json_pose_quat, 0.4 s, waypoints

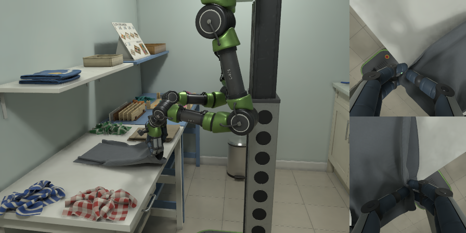R 381 -31 894, 9 0 -100, -54 -84 -5, 0, tips 0 -5 141, 12 8 145, -12 9 145. L 375 110 898, 9 0 -100, 73 -68 6, 0, tips 0 5 141, 12 -9 145, -12 -6 144. Base. Camera 18 1390 1451, 18 -94 -28, -98 -18 -3
{"right": {"position": [0.381, -0.031, 0.894], "rotation": [0.013, -0.959, 0.281, -0.042], "gripper": 0.000, "thumb": [0.000, -0.005, 0.141], "index": [0.012, 0.008, 0.145], "middle": [-0.012, 0.009, 0.145]}, "left": {"position": [0.375, 0.110, 0.898], "rotation": [0.017, 0.916, 0.400, 0.040], "gripper": 0.000, "thumb": [0.000, 0.005, 0.141], "index": [0.012, -0.009, 0.145], "middle": [-0.012, -0.006, 0.144]}, "base": [0.000, 0.000, 0.000]}

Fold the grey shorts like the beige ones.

{"right": {"position": [0.348, -0.027, 0.864], "rotation": [0.016, -0.955, 0.295, -0.041], "thumb": [0.000, 0.009, 0.133], "index": [0.012, -0.007, 0.138], "middle": [-0.012, -0.006, 0.138]}, "left": {"position": [0.337, 0.114, 0.865], "rotation": [0.017, 0.916, 0.399, 0.040], "thumb": [0.000, -0.010, 0.133], "index": [0.012, 0.008, 0.137], "middle": [-0.012, 0.006, 0.138]}}
